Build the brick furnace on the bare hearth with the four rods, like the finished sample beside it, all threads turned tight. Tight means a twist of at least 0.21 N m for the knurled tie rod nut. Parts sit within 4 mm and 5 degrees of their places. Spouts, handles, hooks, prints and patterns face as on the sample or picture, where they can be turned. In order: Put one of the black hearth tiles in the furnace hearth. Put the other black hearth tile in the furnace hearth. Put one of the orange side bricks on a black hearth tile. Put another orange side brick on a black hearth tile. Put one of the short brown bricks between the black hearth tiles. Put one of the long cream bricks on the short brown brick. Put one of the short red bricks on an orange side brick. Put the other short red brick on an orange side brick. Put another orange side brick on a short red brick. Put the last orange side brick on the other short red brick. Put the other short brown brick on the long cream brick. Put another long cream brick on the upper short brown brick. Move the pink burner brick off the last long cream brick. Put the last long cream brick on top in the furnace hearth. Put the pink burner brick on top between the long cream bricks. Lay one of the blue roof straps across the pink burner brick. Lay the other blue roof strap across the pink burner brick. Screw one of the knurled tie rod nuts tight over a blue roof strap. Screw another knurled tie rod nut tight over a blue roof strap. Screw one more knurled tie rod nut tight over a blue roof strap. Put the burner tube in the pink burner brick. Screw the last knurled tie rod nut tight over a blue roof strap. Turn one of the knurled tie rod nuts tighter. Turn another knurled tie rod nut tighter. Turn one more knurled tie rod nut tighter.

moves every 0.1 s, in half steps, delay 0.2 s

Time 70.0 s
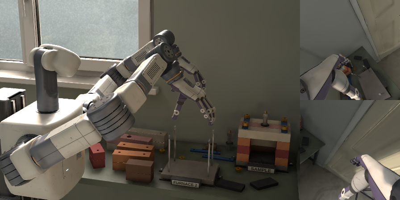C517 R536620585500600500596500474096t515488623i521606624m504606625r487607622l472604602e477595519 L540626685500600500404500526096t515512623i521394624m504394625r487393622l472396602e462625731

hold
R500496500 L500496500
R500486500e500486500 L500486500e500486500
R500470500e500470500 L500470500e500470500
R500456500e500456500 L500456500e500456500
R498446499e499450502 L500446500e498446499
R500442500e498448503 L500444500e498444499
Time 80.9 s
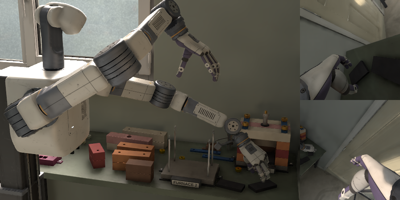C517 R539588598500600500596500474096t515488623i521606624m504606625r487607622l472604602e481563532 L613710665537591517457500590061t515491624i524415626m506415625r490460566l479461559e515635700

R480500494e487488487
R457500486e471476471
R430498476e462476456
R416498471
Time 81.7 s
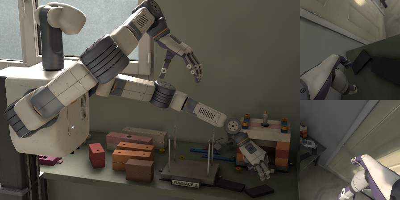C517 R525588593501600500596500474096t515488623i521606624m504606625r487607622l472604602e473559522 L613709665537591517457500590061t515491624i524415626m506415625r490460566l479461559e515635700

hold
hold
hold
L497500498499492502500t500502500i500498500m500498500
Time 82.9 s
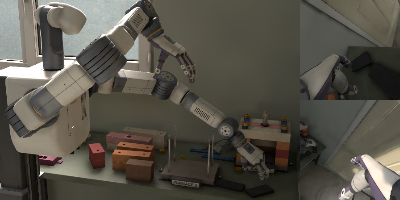C517 R520588592500600500596500474096t515488623i521606624m504606625r487607622l472604602e472559520 L610709665528593523435501576064t515493624i524413626m506414625r490460566l479461559e516624703

L482498502493458503500
L484496502492458502500
L484498502493458500500
L483498501493460500500
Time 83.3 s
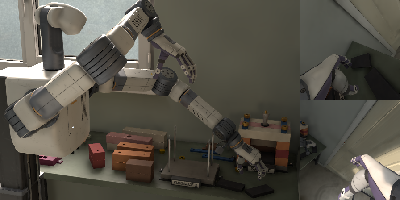C517 R520588591500600500596500474096t515488623i521606624m504606625r487607622l472604602e472559520 L605709665517595526414501551064t515493624i524413626m506414625r490460566l479461559e516622704

L482498498491460499500
L483498501490458501500
L483498501492458502500
L483500501492460502500e501500496
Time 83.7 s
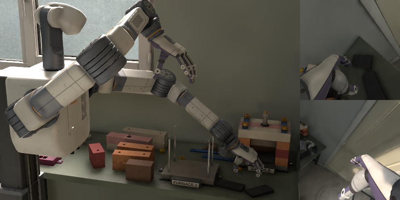C517 R520588591500600500596500474096t515488623i521606624m504606625r487607622l472604602e472559520 L602708665510596524404503529064t515493624i524413626m506414625r490460566l479461559e515624706

L481500500493460500500e505500492
L480500501493460500500
L482498502493460500500
L482498502492460502500
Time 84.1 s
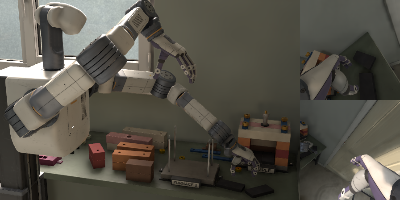C517 R520588591500600500596500474096t515488623i521606624m504606625r487607622l472604602e472559520 L598708665503598520400504497064t515493624i524413626m506414625r490460566l479461559e515625705

L482498502492460502500
L482498502493460500500
L483498501491460499500
L481498500491458499500e505502489
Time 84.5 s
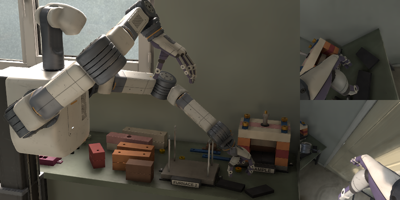C517 R520588591500600500596500474096t515488623i521606624m504606625r487607622l472604602e472559520 L594708665498599515404503473064t515493624i524413626m506414625r490460566l479461559e516626704

L480500501494458498500e506498487
L480498501495460497500e505502489
L480500501495460497500
L480498501493460496500
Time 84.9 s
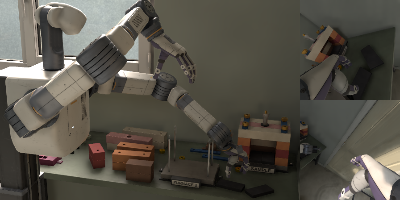C517 R520588591500600500596500474096t515488623i521606624m504606625r487607622l472604602e472559520 L590708665496600508418501443064t515493624i524413626m506414625r490460566l479461559e516627702

L480500501493460496500
L482498502496462495500
L483500501496464495500
L487512501498474496500
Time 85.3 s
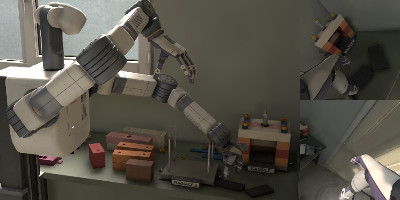C517 R520588591500600500596500474096t515488623i521606624m504606625r487607622l472604602e472559520 L586707666498600502437500423064t515493624i524413626m506414625r490460566l479461559e516629701

L493522500498486499500
hold
L500506500
hold
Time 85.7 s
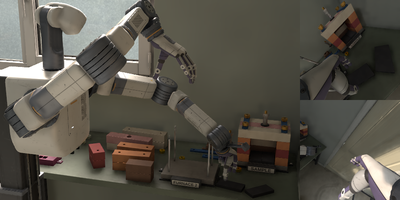C517 R520588591500600500596500474096t515488623i521606624m504606625r487607622l472604602e472559520 L583709666500600500452500412064t515493624i524413626m506414625r490460566l479461559e517631699

hold
L500516500
L502530501
L502536501
L502532501e503508488
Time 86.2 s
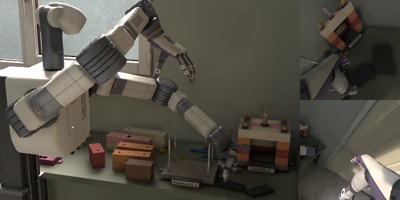C517 R520588591500600500596500474096t515488623i521606624m504606625r487607622l472604602e472559520 L583711666500600500452500412064t515493624i524413626m506414625r490460566l479461559e517632698

L500532500
L500526500
L500518500
L500506500
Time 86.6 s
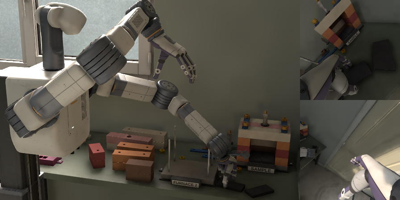C517 R521588591500600500596500474096t515488623i521606624m504606625r487607622l472604602e472559520 L584717666500600500452500412064t515493624i524413626m506414625r490460566l479461559e517634696

hold
hold
hold
Lt500495500i500504500m500505500
hold
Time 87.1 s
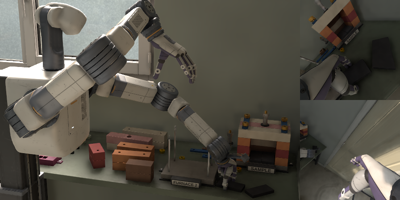C517 R520588591500600500596500474096t515488623i521606624m504606625r487607622l472604602e472559520 L583720666500600500452500412064t515493624i524413626m506414625r490460566l479461559e517636695

Lt500495500i500504500m500505500
Lt500496500i500504500m500505500
Lt500496500i500505500m500505500
Lt500496500i500505500m501500500
